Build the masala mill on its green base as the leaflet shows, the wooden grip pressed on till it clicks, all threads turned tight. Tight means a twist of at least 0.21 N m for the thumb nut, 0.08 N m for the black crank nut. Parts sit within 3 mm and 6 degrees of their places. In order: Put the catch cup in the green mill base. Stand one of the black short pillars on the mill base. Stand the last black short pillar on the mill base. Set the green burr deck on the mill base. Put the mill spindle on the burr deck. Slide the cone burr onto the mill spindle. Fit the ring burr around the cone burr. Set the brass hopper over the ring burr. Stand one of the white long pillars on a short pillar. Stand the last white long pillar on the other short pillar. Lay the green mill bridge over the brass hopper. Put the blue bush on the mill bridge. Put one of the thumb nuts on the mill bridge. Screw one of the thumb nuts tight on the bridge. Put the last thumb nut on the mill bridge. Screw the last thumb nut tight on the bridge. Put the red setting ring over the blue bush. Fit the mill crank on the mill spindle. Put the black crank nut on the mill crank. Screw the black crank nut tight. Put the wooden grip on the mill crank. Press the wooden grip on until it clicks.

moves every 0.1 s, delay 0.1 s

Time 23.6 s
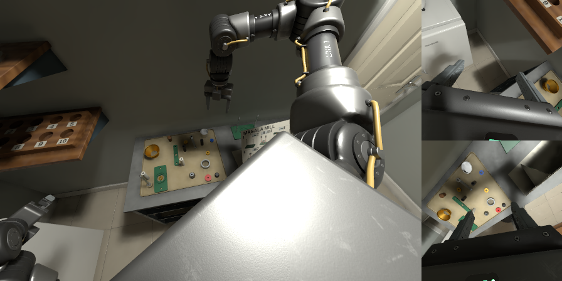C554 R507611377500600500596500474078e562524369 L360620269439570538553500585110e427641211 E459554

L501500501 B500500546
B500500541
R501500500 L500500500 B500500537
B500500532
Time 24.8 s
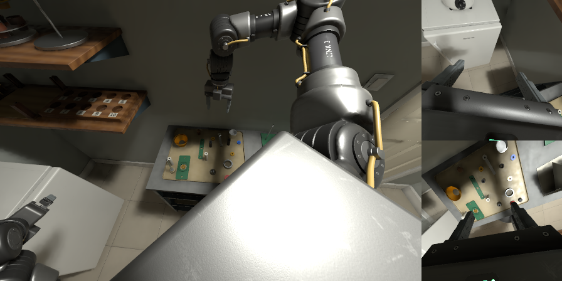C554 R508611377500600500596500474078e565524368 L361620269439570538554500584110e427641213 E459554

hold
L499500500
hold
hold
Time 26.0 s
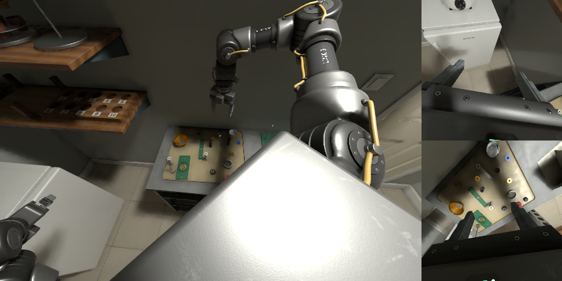C554 R515626385500600499582500443078e569534369 L361620269439570538554500584110e427641213 E459554

R523545524501529500500
R523544524501530500495
R523544524500530500496
R523544524500530500500
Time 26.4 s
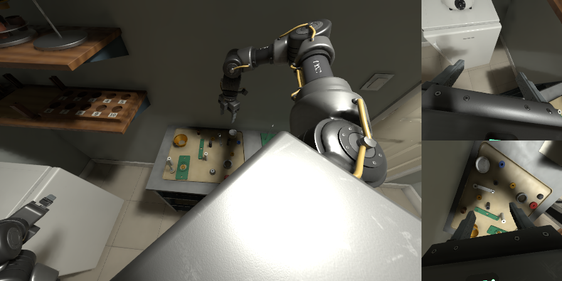C554 R524643394500600500553500415071e571544370 L361620269439570538554500584110e427640213 E459554

R523545524501529500500
R522544524501529500500
R522543523501529500500
R519538521501526500500
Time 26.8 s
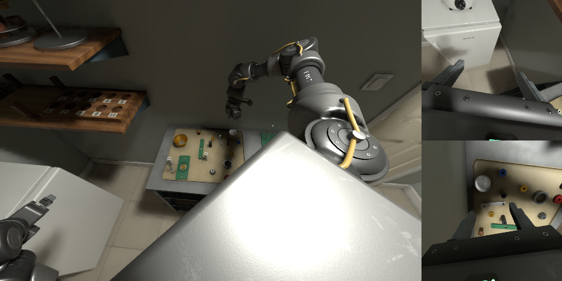C554 R533661404500600500515500401071e570555370 L361620269439570538554500584110e426640213 E459554

R516532517501521500497
R511523512501515500500
R508515507500510500500
R503507504500505501500
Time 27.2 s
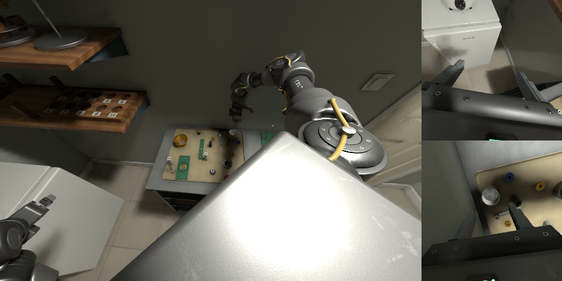C554 R539671409501600500492500400068e567563370 L361620269439570538554500584110e427640213 E459554

hold
hold
hold
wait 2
R500503499
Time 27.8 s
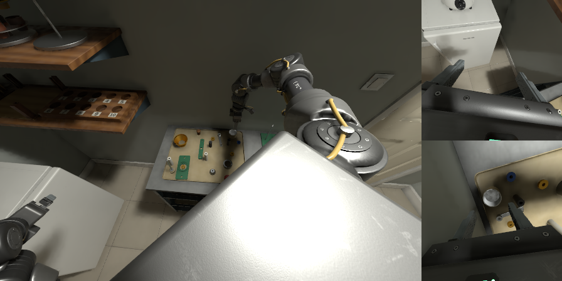C554 R539672410500600500491500400068e567564370 L361620269439570538554500584110e426640213 E459554

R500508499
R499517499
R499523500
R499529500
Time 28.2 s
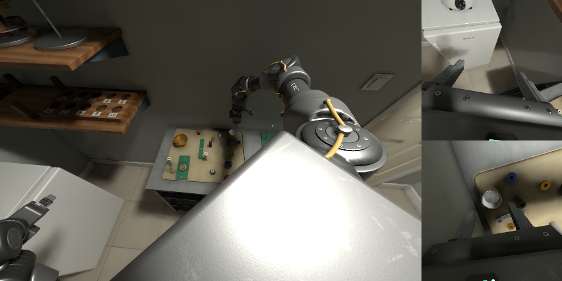C554 R539678409500600500491500400068e564568370 L361620269439570538554500584110e426641213 E459554

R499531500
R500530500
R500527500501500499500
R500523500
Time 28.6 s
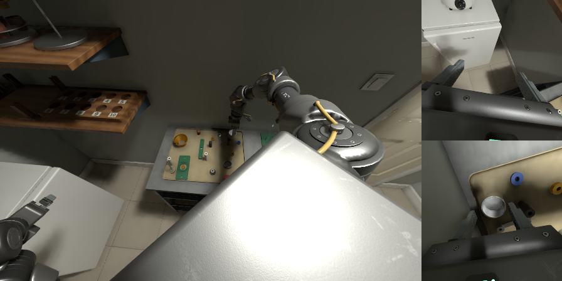C554 R539690409500600500491500400068e559577368 L361620269439570538554500584110e426640213 E459554

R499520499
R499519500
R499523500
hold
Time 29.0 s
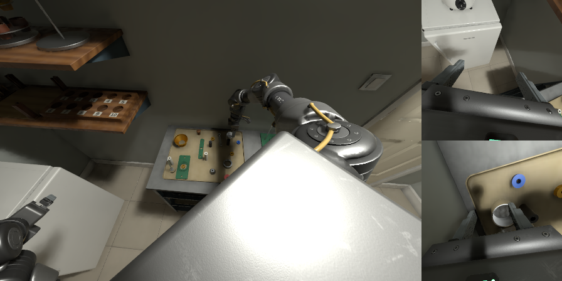C553 R539692412501600499491499400067e555581370 L361620270439569539554500584110e427641215 E459554

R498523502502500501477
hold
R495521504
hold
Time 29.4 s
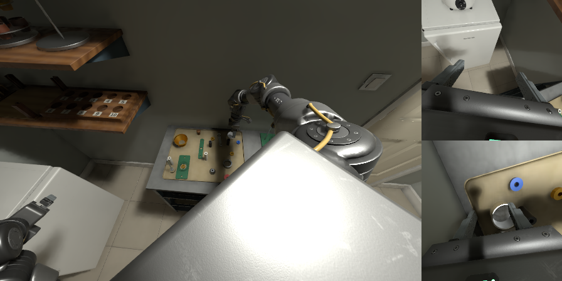C553 R539692410501600495491496401053e553581370 L360620270439569539554500584110e426641215 E459554

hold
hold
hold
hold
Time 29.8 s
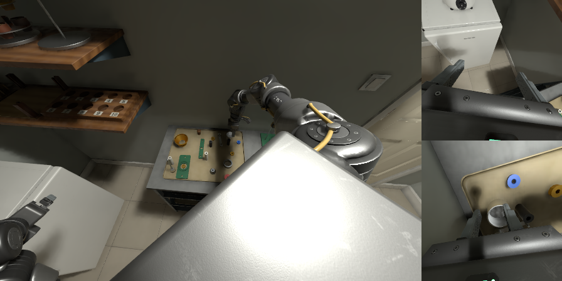C553 R539692410501600496490496401047e554581371 L361620270439569539554500584110e427641215 E459554

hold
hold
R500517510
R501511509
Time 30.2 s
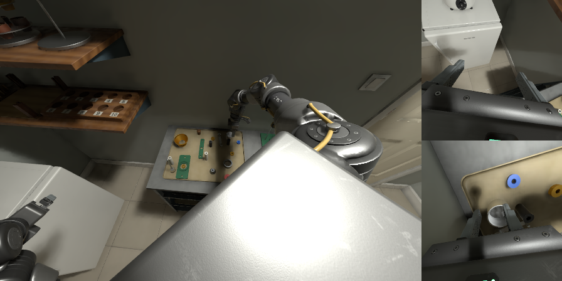C553 R539692410501600496490496401046e554581371 L361620270439569539554500584110e427641215 E459554

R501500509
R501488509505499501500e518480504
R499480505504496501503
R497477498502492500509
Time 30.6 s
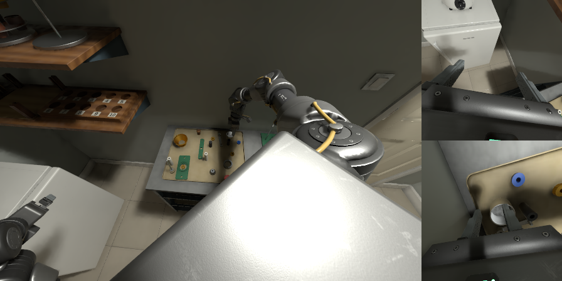C554 R538688409500600499493499400044e559574368 L360619269439570538554501584110e426640212 E459554

R496484493501486500500
R495493494501482500507
R495501496500480500500
R495504496500480500506
